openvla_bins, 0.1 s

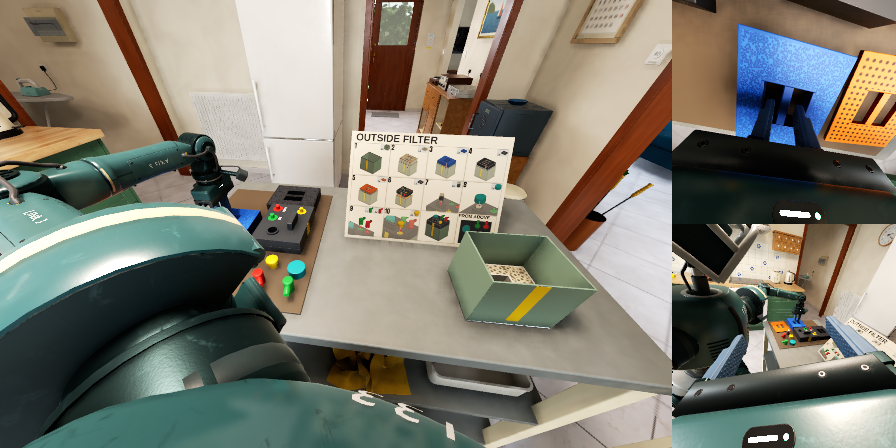R 309 10 39, -89 -23 40, 40 -81 43, 110. L -327 -20 661, 1 77 63, -13 63 -77, 27. Base. Head 48 39. Camera 455, 0 -78 -63

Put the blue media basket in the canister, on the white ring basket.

128 128 128 128 128 128 255 128 130 129 128 128 128 62 128 128 128 128 128
